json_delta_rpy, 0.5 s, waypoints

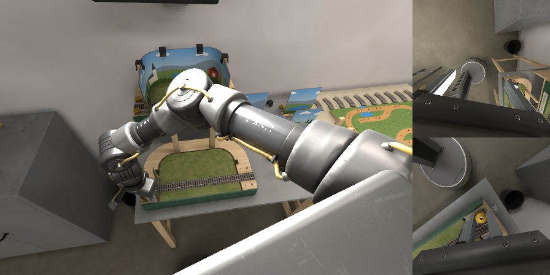R 452 65 82, 0 0 -100, 61 80 0, 24. L 330 401 498, 0 -1 -100, 82 -57 0, 110. Base. Head -23 52. Camera 120 -29 767, 57 -24 -79, -39 -92 0

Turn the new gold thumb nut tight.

{"right": {"position": {"x": 0.1, "y": 0.2, "z": -0.2}, "rotation": {"roll": -0.1, "pitch": -0.1, "yaw": -68.1}, "grip": 0.00}, "left": {"position": {"x": -0.1, "y": 0.0, "z": 0.0}}, "base": {"forward": 0.2, "left": 0.0, "turn_left": 0.0}, "head": {"pan": 0.1, "tilt": 0.0}}
